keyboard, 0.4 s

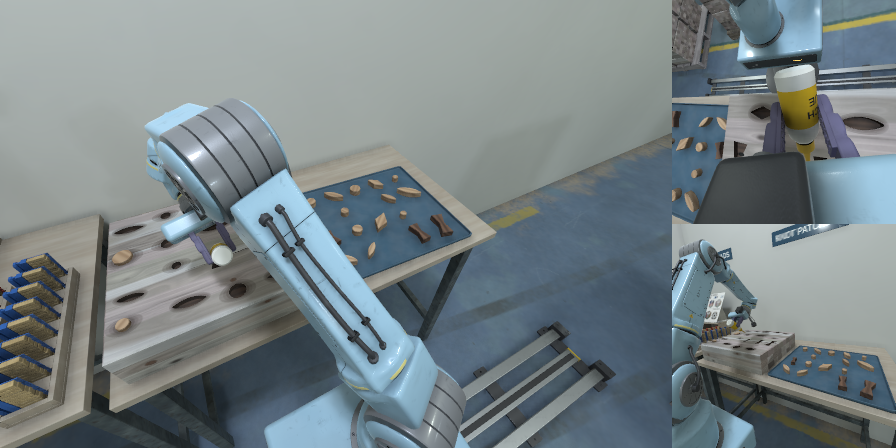R -200 417 358, 54 57 -62, -79 9 -60, 32. Base. Camera 629, 0 71 71, 100 0 0

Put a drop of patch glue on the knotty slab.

> d11 w79 k10 q4 j26 x32
